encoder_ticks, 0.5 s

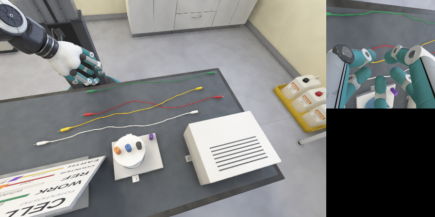R joints -10 38 107 43 46 -61, 538 204 1030, -11 48 -87, 81 56 20, 31, tips 0 -25 147, 21 -7 146, 13 19 146, -14 18 146, -22 -7 146. Torso joints 835. Base. Camera 967 298 1444, -47 21 -86, 31 95 6
1939,2478,3264,2533,2571,1354,31,0,-25,147,21,-7,146,13,19,146,-14,18,146,-22,-7,146,835,0,0,2048

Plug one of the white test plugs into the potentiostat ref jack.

1938,2479,3262,2532,2571,1356,34,0,-25,147,24,-7,147,14,21,147,-15,20,147,-24,-8,147,835,43,90,2032
